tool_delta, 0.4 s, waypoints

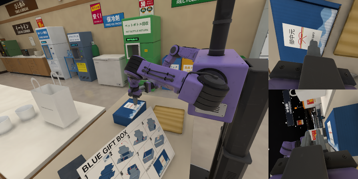R -4 477 995, -86 0 -51, 0 100 0, 18. L -35 519 846, -3 100 5, 89 5 -46, 0. Base. Camera 637, -4 43 90, 100 9 0

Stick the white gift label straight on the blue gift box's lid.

R513479459500500500569 L487499419500500500578
